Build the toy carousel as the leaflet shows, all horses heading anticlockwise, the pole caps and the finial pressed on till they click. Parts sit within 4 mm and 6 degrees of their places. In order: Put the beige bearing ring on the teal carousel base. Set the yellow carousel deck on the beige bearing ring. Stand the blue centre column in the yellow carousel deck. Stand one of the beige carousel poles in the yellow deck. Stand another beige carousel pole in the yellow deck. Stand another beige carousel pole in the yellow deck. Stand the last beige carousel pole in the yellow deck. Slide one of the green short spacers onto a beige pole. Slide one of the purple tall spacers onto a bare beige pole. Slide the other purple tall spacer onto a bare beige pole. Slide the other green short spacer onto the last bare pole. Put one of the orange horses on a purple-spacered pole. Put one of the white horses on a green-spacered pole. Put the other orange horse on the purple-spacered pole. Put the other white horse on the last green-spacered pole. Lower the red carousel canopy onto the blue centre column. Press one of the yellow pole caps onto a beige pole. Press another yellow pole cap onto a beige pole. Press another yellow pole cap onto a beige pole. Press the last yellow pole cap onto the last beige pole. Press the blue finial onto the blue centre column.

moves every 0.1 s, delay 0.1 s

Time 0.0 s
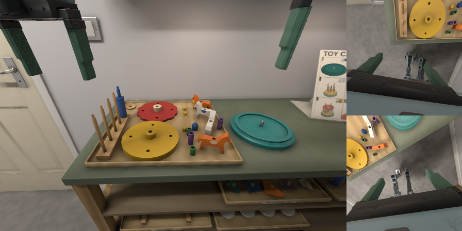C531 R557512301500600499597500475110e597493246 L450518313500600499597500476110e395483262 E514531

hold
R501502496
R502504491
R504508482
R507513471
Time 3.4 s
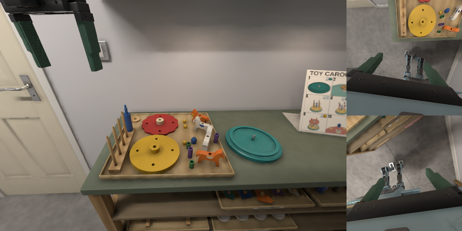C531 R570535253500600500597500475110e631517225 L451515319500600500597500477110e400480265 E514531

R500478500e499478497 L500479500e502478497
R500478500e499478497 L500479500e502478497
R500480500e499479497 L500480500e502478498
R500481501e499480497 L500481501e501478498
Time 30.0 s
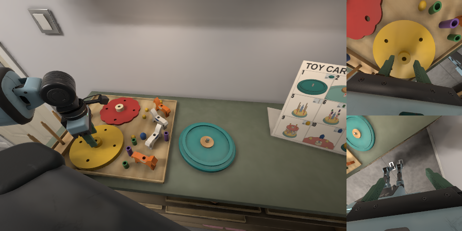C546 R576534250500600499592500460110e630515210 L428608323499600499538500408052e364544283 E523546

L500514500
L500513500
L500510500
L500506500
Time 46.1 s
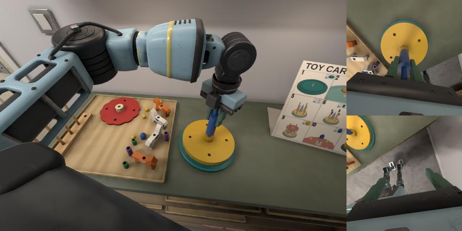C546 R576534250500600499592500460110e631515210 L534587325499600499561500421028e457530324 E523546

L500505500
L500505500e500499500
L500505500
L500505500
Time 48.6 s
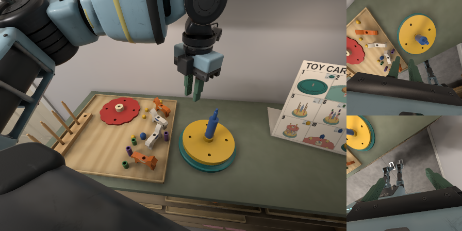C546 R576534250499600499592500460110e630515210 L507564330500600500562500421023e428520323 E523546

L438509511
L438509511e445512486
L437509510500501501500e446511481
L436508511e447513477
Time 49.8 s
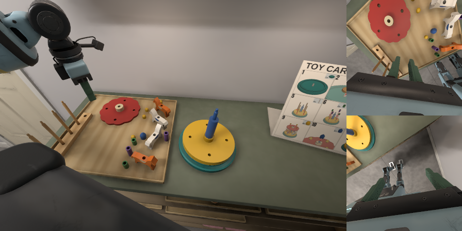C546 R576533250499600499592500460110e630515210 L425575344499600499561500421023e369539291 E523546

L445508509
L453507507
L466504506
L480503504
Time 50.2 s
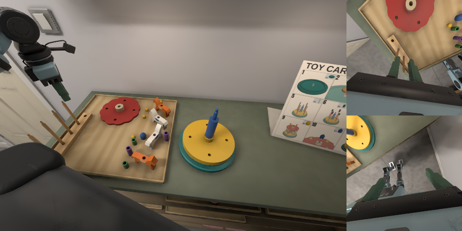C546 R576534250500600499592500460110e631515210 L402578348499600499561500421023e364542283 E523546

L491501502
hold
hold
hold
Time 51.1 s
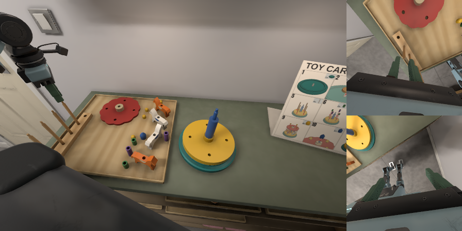C546 R576534250500600499592500460110e630515210 L399581349499600499561500421023e364542282 E523546

L500520501
L500521500
L500520499
L500516500
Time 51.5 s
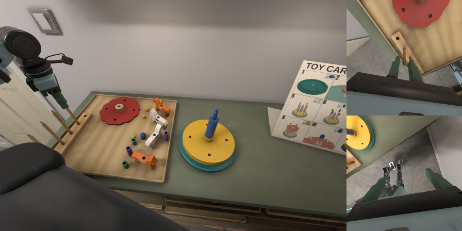C546 R576534250500600499592500460110e630515210 L399590349499600499561500421023e363543281 E523546

L500512500
L500507500
L500504500
hold
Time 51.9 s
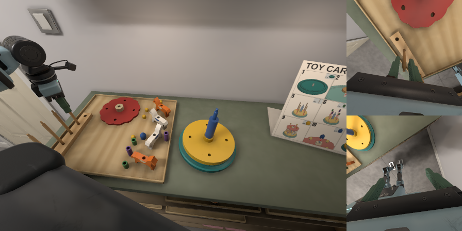C546 R576534250500600499592500460110e630515210 L399594349499600499561500421023e363543281 E523546

hold
L500499500500500500477
hold
hold
hold
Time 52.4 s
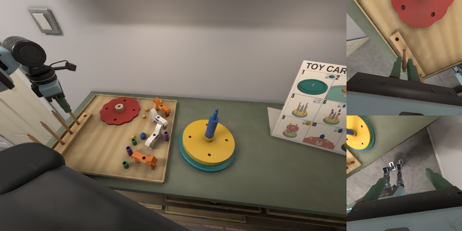C546 R576534250500600499592500460110e630515210 L399594349499600499561500421009e363543281 E523546

hold
hold
L500494500
L501486500
L507479498
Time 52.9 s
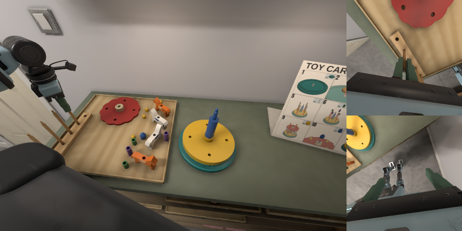C546 R576534250500600499592500460110e630515210 L399592349499600499561500421009e363543281 E523546

L515475495
L528477490
L539483486
L549489483
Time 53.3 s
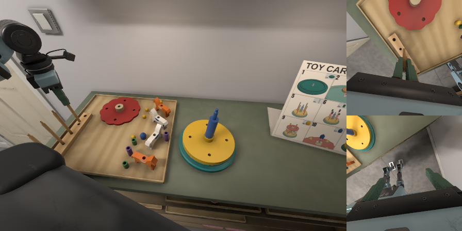C546 R576534250500600499592500460110e630515210 L408582346499600500561500421009e365542285 E523546

L555495481e512492521
L557498481e515490524
L558498480e519489527
L557498480e522490529
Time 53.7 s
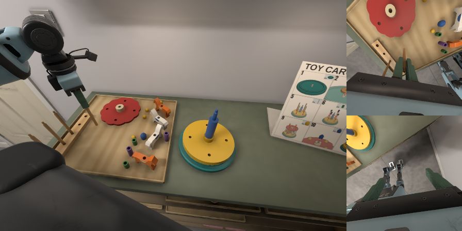C546 R577535251500600499592500460110e631516210 L431581338498600500561501421009e372539295 E523546

L557497480e527488531
L558498480e532487532
L557498481e537487532
L558498480e542487532
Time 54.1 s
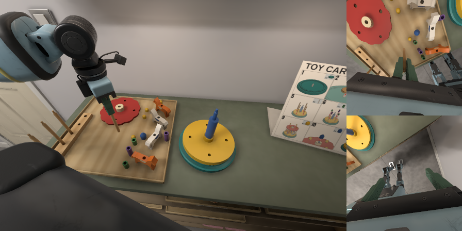C546 R576534250500600499592500460110e631515210 L456579329498600500561501421009e386533308 E523546

L557498480e545488529
L556498481e549487527
L557498481
L558498480
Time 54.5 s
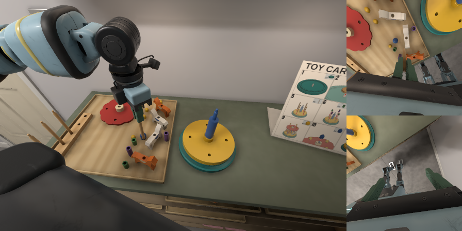C546 R576534250500600499592500460110e631515210 L481578320498600500561501421009e408527320 E523546

L557497480
L557498481e558492511
L556498485e558490506
L556498492
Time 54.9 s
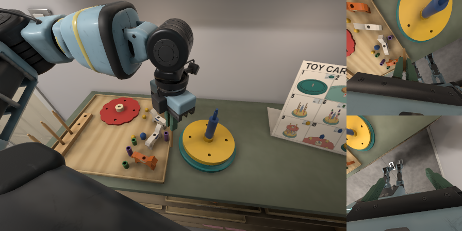C546 R576534250500600499592500460110e630515210 L506577311499600500561501421009e434523325 E523546

L555498502
L555498513
L554498521
L551500525e546501489
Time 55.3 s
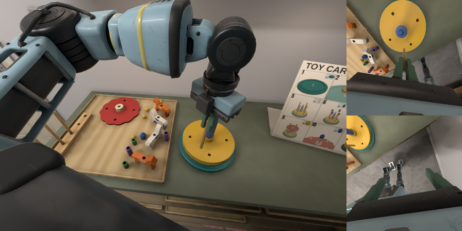C546 R576534250500600499592500460110e630515210 L530576313498600499561500421009e457524323 E523546

L547503525
L538507522
L527512517501500499500
L515511510
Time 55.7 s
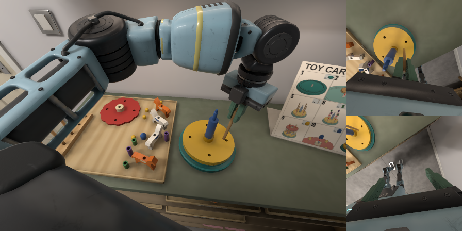C546 R576534250500600499592500460110e631516210 L549579322498600499561500421009e473527318 E523546

L505510505
hold
L499502501
hold
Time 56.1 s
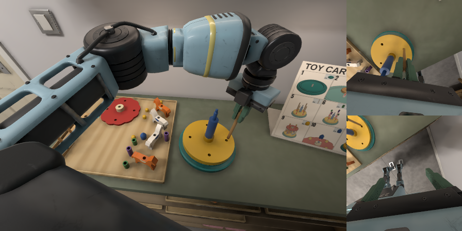C546 R576534250500600499592500460110e631516210 L551582324499600500561500421009e475529317 E523546

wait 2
L500501500
L499502500
L499503499
L498504499
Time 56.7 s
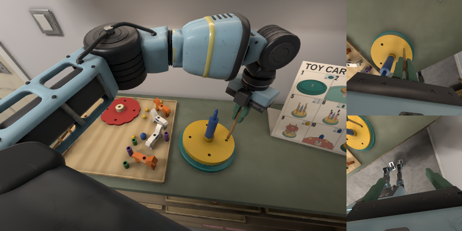C546 R576534250500600499592500460110e631516210 L551583324499600500561500421009e474529318 E523546

L498504499
L499505500
L500505500
L500505500
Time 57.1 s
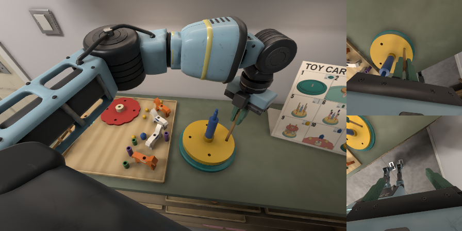C546 R576534250500600499592500460110e631516210 L551585324499600500561500421009e474530318 E523546

L500505500
L500506500
L500506500
L500506500
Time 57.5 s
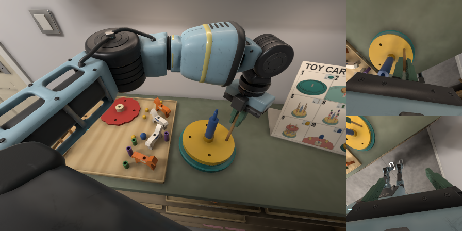C546 R576534250500600499592500460110e631516210 L551587324499600500561500421009e474532318 E523546

L500505500
L500503500
L500502500
hold
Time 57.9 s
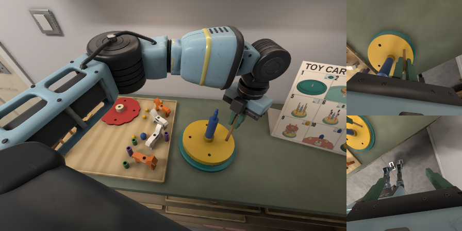C546 R576534250500600499592500460110e631516210 L551589324499600500561500421009e474532319 E523546

hold
L500500500
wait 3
L500500500500500500514
L500500500500500500513
hold
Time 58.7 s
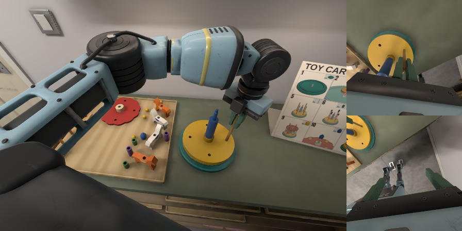C546 R576534250500600499592500460110e631516210 L551589323499600500561500421022e474532319 E523546

hold
L500498500
L500492500
L500481500
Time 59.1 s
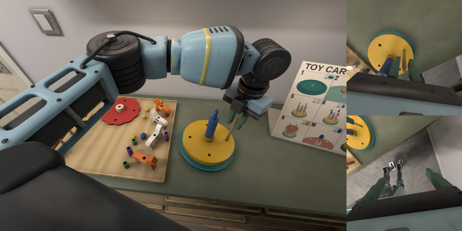C546 R576534250500600499592500460110e631516210 L551588324499600500561500421022e474532318 E523546

L499467500
L496459500
L488458501e488476499
L476465502
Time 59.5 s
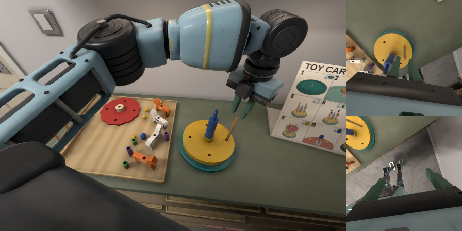C546 R576534250499600499592500460110e630516210 L548572324500600500561500421022e471523318 E523546

L461479503
L450492504
L442501505
L438505505e438503511
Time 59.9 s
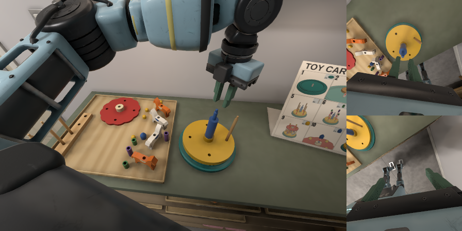C546 R576534250499600499592500460110e631515210 L528566326500600500561500421022e451521323 E523546

L436507505e437504505
L437507504e438506500
L436508505e438509496
L436507505e439510491
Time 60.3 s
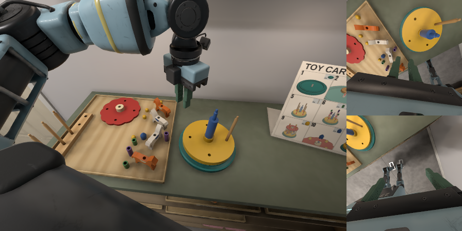C546 R576534250499600499592500460110e631516210 L501569328500600501561500421022e424524324 E523546

L436507505e440511486
L437507505e442512481
L436507505e444513477
L436507504e446514472
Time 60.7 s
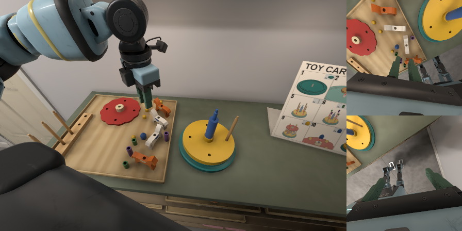C546 R576534250499600499592500460110e631516210 L473571331500600500561500421022e398529316 E523546

L437507504e450514468
L437507505e454514465
L437506505
L436507505
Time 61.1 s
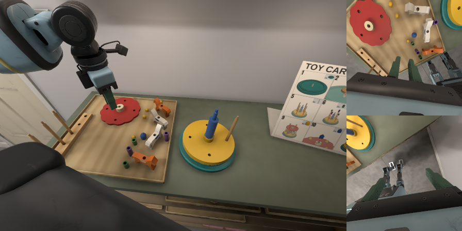C546 R576534250499600499592500460110e631516210 L445574333500600500561500421022e377535301 E523546

L438507505
L438506505
L437506506500500501500
L440507505
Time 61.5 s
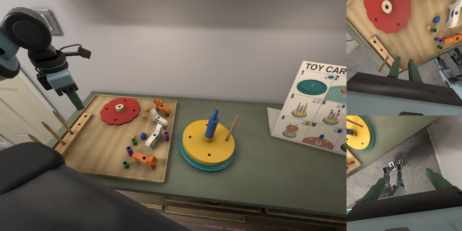C546 R576534250499600499592500460110e631516210 L418577335500600499561500421022e364541283 E523546

L447506504
L457504503
L470503502
L483502502
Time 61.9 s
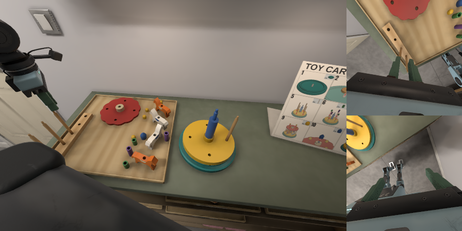C546 R576534250500600499592500460110e631516210 L399579336499600499561500421022e360544273 E523546

L493501502
hold
hold
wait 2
L500503500
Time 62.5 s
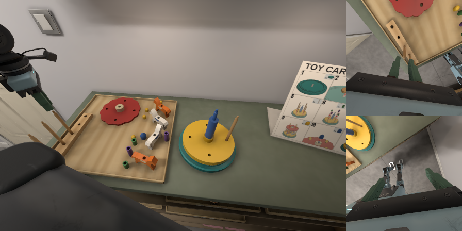C546 R576534250500600499592500460110e631516210 L397579337499600499561500421022e359544273 E523546

L500506500
L500511500
L500516499e499504498
L500520499e498504497
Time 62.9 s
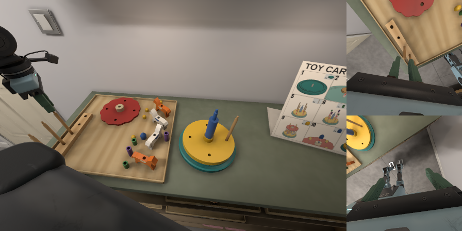C546 R576534250500600499592500460110e631516210 L397583337499600499561500421022e359544272 E523546

L500520500e498503497
L500519500e498501497
L500518500e498501498
L500512500e499500499
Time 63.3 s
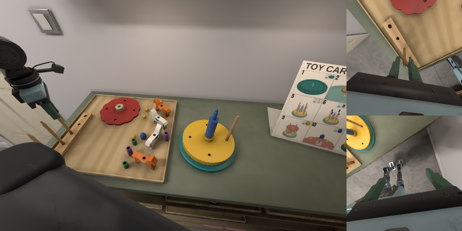C546 R576534250500600499592500460110e631515210 L397591336499600499561500421022e359545271 E523546

L500507500e499500499
Le499500500
L500501500
hold
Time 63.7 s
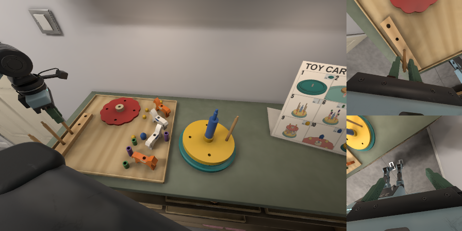C546 R576534250500600499592500460110e631516210 L397594337499600499561500421022e359545270 E523546

L500500500500500500478
hold
hold
hold
hold
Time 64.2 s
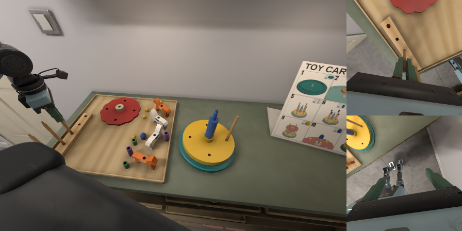C546 R576534250500600499592500460110e631516210 L397594337499600499561500421009e359545270 E523546

hold
L500494500
L501486500
L507478499
L516475496
